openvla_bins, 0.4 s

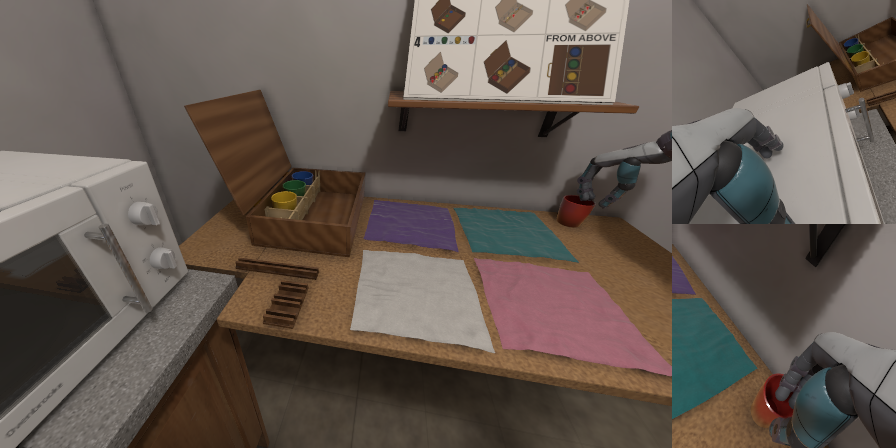R 720 -73 739, 0 85 53, -26 -51 82, 23, tips 21 36 153, 30 80 154, 6 80 155. L -487 18 191, 0 85 52, 20 51 -84, 119, tips 21 14 152, 30 -130 154, 6 -130 154. Base. Head -12 31. Camera 1328, 0 -85 -52

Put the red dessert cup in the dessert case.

128 135 132 128 128 128 49 128 128 128 128 128 128 128 128 128 128 128 128 128 128 128 255 128 128 128 128 128 128 128 128 128 128 128 128 128 128
